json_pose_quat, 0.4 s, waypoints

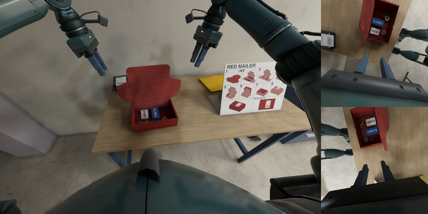R 563 -199 326, -4 22 -97, 100 10 -2, 37. L 525 185 325, 1 -21 -98, -99 -12 1, 35. Base. Head -5 46. Camera 110 -7 525, 69 -6 -72, -9 -100 0
{"right": {"position": [0.563, -0.199, 0.326], "rotation": [0.089, -0.668, -0.735, -0.070], "gripper": 0.037}, "left": {"position": [0.525, 0.185, 0.325], "rotation": [0.076, 0.743, -0.661, 0.077], "gripper": 0.035}, "base": [0.000, 0.000, 0.000], "head": [-0.086, 0.803]}

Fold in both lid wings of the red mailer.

{"right": {"position": [0.563, -0.200, 0.303]}, "left": {"position": [0.525, 0.185, 0.302]}}
